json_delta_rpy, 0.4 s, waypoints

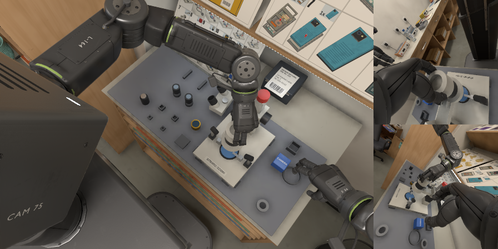R 407 -233 269, 9 24 -97, 36 90 26, 45, tips 12 11 104, 20 68 105, 5 68 105, -8 34 55, -18 33 50. L 429 -22 205, 0 4 -100, 67 74 3, 50, tips 12 -8 105, 20 -71 105, 4 -71 105, -8 -36 47, -18 -35 43. Base. Camera 144 -141 883, 28 32 -91, 68 -73 -5

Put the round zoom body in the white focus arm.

{"right": {"position": {"x": 0.0, "y": 0.1, "z": 0.0}, "thumb": {"thumb_x": -0.3, "thumb_y": -0.6, "thumb_z": 0.0}, "middle": {"middle_x": 0.0, "middle_y": -0.2, "middle_z": 0.0}, "ring": {"ring_x": 0.0, "ring_y": 0.1, "ring_z": -0.8}, "little": {"little_x": 0.6, "little_y": 0.1, "little_z": -0.7}}, "left": {"position": {"x": 0.2, "y": 0.7, "z": -18.4}, "grip": 0.44, "thumb": {"thumb_x": 3.8, "thumb_y": -37.7, "thumb_z": -10.5}, "index": {"index_x": -1.0, "index_y": 19.7, "index_z": -2.9}, "middle": {"middle_x": 1.0, "middle_y": 19.0, "middle_z": -4.0}, "ring": {"ring_x": -0.2, "ring_y": 0.6, "ring_z": -0.3}, "little": {"little_x": 0.3, "little_y": 0.0, "little_z": 0.0}}}
